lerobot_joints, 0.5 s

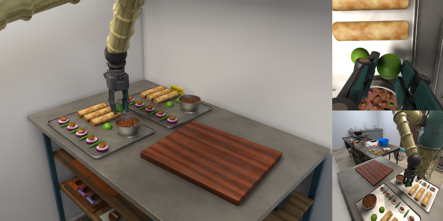R joints 106 15 38 88 -65 -45 -4, 796 -68 81, 0 0 -100, 85 -53 0, 38. Torso joints 799. Base. Camera -115 -866 639, 77 48 -43, 53 -85 0
{"j1.pos": 106.1, "j2.pos": 15.2, "j3.pos": 37.8, "j4.pos": 87.7, "j5.pos": -65.1, "j6.pos": -45.3, "j7.pos": -3.6, "grip.pos": 34, "t1.pos": 798.5, "forward.pos": 0.0, "left.pos": 0.0, "turn_left.pos": 0.0}

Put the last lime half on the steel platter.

{"j1.pos": 104.5, "j2.pos": 14.7, "j3.pos": 37.2, "j4.pos": 86.7, "j5.pos": -65.6, "j6.pos": -44.1, "j7.pos": -3.5, "grip.pos": 32, "t1.pos": 798.8, "forward.pos": 0.1, "left.pos": 0.0, "turn_left.pos": 0.0}
